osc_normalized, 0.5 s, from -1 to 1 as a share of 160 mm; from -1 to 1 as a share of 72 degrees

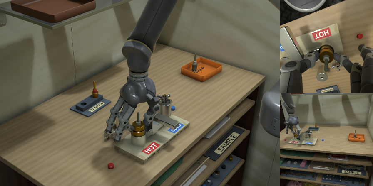R 583 58 98, 1 0 -100, 37 93 0, 34, tips 0 -30 175, 30 95 176, 0 28 178, -30 95 176. Camera -88 923 860, 53 -68 -51, -79 -61 0

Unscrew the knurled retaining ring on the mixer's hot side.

[0.000, 0.000, 0.000, -0.005, 0.002, 0.794, 0.75, 0.000, -0.014, 0.006, 0.000, 0.000, 0.000, 0.000, 0.025, 0.012, 0.000, 0.000, 0.000]
